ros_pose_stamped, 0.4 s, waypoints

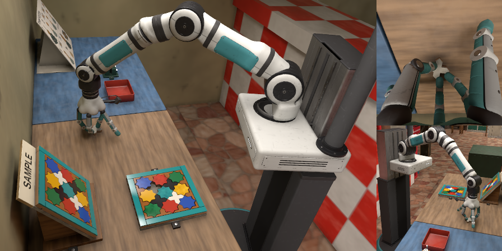R 703 -162 26, 0 0 -100, 63 77 0, 25, tips 0 -21 147, 103 -33 138, 11 18 146, -11 17 147, -107 -35 134. Base. Camera 463 877 814, -11 -80 -58, -99 6 10
pose: {position: {x: 0.7030, y: -0.1616, z: 0.0260}, orientation: {x: 0.336, y: 0.942, z: -0.002, w: 0.001}}
gripper: {position: 0.0252}
thumb: {thumb_x: 0.0000, thumb_y: -0.0207, thumb_z: 0.1468}
index: {index_x: 0.1032, index_y: -0.0334, index_z: 0.1375}
middle: {middle_x: 0.0107, middle_y: 0.0177, middle_z: 0.1462}
ring: {ring_x: -0.0112, ring_y: 0.0170, ring_z: 0.1470}
little: {little_x: -0.1067, little_y: -0.0350, little_z: 0.1343}
base: {forward: 0.0000, left: 0.0000, turn_left: 0.000}

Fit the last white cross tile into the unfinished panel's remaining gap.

pose: {position: {x: 0.7022, y: -0.1611, z: 0.0318}, orientation: {x: 0.336, y: 0.942, z: -0.001, w: 0.000}}
gripper: {position: 0.0100}
thumb: {thumb_x: 0.0000, thumb_y: -0.0109, thumb_z: 0.1420}
index: {index_x: 0.1007, index_y: -0.0329, index_z: 0.1396}
middle: {middle_x: 0.0077, middle_y: 0.0110, middle_z: 0.1427}
ring: {ring_x: -0.0075, ring_y: 0.0093, ring_z: 0.1430}
little: {little_x: -0.0995, little_y: -0.0326, little_z: 0.1399}
